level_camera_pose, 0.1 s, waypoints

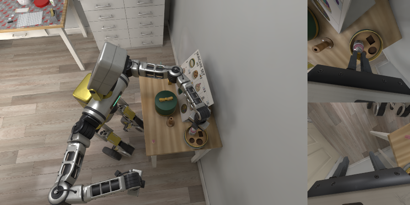R -94 1009 52, 0 100 0, 19 0 98, 62. L 247 1065 376, 0 100 0, 73 0 -68, 12. Base. Camera 1200, -1 89 46, 100 1 0
R476752263500600500519500598062 L562766344500600500573500432012 B500500500

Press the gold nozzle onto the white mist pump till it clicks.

R476753263500600500519500598062 L562766344500600500573500432000 B500500499
